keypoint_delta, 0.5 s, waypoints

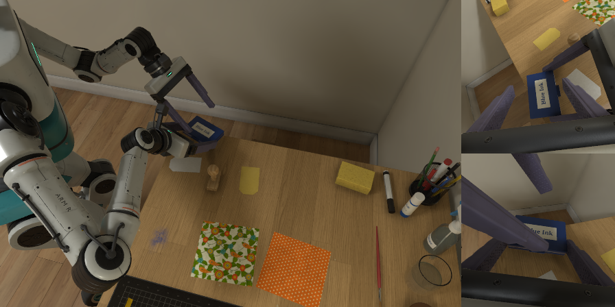R -105 794 666, 47 63 62, 80 0 -60, 110. L -97 730 686, 55 79 -27, -60 15 -79, 95. Camera 846, 0 80 60, 100 1 0

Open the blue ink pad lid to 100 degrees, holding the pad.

R500500500504499497497500503 L516561493500499500500499500
